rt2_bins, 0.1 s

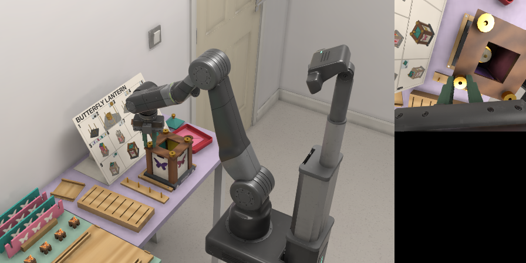R 526 -62 164, 0 0 -100, -91 -42 0, 22. Base. Camera -444 1200 1378, 42 -69 -59, -85 -52 1

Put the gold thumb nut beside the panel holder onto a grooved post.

0 128 128 128 128 128 83 254 128 128 128
